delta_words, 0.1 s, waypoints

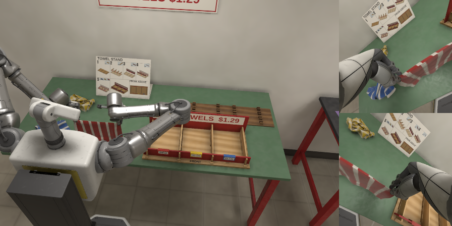R -279 1131 1083, -2 98 -21, 10 21 97, 0, tips 17 41 134, 26 52 135, 6 52 134, -11 47 60. L -536 1133 1108, -2 98 -21, -10 -21 -97, 0, tips 17 -40 134, 26 -53 135, 6 -51 135, -11 -47 60. Base. Camera 1363, 1 70 72, 100 -1 0

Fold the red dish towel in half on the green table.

R right 2 down 31 away 19 tipaway 0t503532485i495484492m498487492r500500500 L right 2 down 31 away 19 tipaway 0t504467484i494517492m499516490r500500500 B500501500
